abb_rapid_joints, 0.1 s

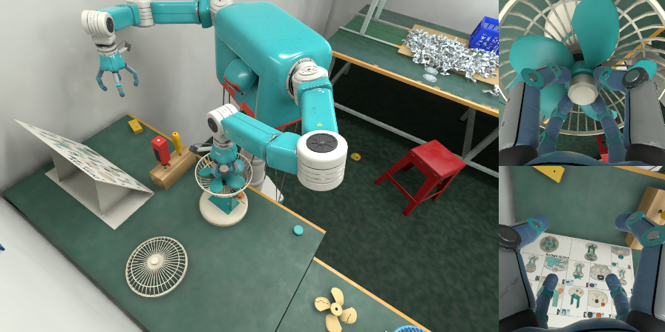R joints 74 47 -53 91 85 -104 -25, 496 -204 318, 1 0 -100, 14 99 0, 89, tips 0 -51 123, 52 0 123, 0 51 123, -51 0 123. L joints 79 74 -84 138 87 -75 -166, 309 256 232, -1 0 -100, 41 -91 0, 33, tips 0 25 123, 24 0 122, 0 -21 122, -22 0 122. Torso joints 549. Base. Camera 547 716 901, -37 -51 -78, -86 51 8
T_ROB_R: MoveAbsJ [74.3,46.6,-52.6,91.1,85.0,-104.4,-24.9], vmax, fine, tool0;
T_ROB_R: g_MoveTo 89.2;
T_ROB_R: Set_thumb [0.0,-51.4,123.0];
T_ROB_R: Set_index [51.6,0.0,123.0];
T_ROB_R: Set_middle [0.0,51.2,122.8];
T_ROB_R: Set_ring [-51.3,0.0,122.9];
T_ROB_L: MoveAbsJ [79.1,74.4,-84.3,137.7,86.6,-75.1,-166.1], vmax, fine, tool0;
T_ROB_L: g_MoveTo 33.0;
T_ROB_L: Set_thumb [0.0,25.3,123.5];
T_ROB_L: Set_index [24.1,0.0,122.4];
T_ROB_L: Set_middle [0.0,-21.1,122.2];
T_ROB_L: Set_ring [-21.7,0.0,122.5];
Set_torso [549.1];
Set_base [0.0,0.0,0.0];

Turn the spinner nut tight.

T_ROB_R: g_MoveTo 89.8;
T_ROB_R: Set_thumb [0.0,-51.6,123.0];
T_ROB_R: Set_index [52.1,0.0,122.9];
T_ROB_R: Set_middle [0.0,51.7,122.6];
T_ROB_R: Set_ring [-52.2,0.0,122.8];
T_ROB_L: MoveAbsJ [79.1,74.4,-84.4,137.7,86.5,-75.1,-166.0], vmax, fine, tool0;
T_ROB_L: g_MoveTo 40.7;
T_ROB_L: Set_thumb [0.0,27.1,123.4];
T_ROB_L: Set_index [26.5,0.0,123.4];
T_ROB_L: Set_middle [0.0,-26.6,122.2];
T_ROB_L: Set_ring [-28.0,0.0,122.9];
